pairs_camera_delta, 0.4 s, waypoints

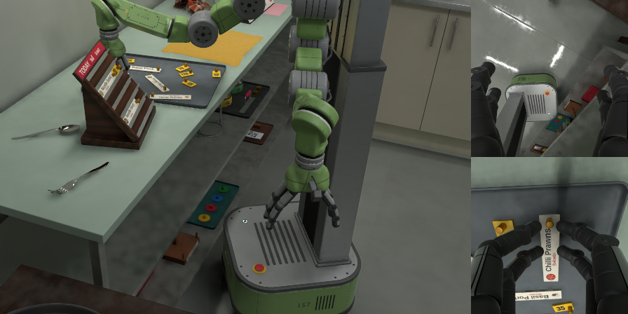R -409 -260 1968, -3 83 56, -98 -15 16, 17, tips 19 -16 146, 18 16 147, -18 17 146, -18 -16 147. L 147 136 1315, -4 83 55, -99 2 -11, 126, tips 18 74 147, 18 -74 147, -18 -74 147, -18 74 147. Base. Camera 927, 4 -83 -56

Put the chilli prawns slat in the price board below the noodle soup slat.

R: position x=+0 y=+6 z=+3 rotation rx=+0.0 ry=-0.1 rz=+0.1 grip=-14 thumb thumb_x=+0 thumb_y=+7 thumb_z=+0 index index_x=+0 index_y=-8 index_z=+0 middle middle_x=+0 middle_y=-6 middle_z=+0 ring ring_x=+0 ring_y=+8 ring_z=+0 | L: position x=+0 y=+0 z=+0 | base forward=+0 left=+0 turn_left=+0.0
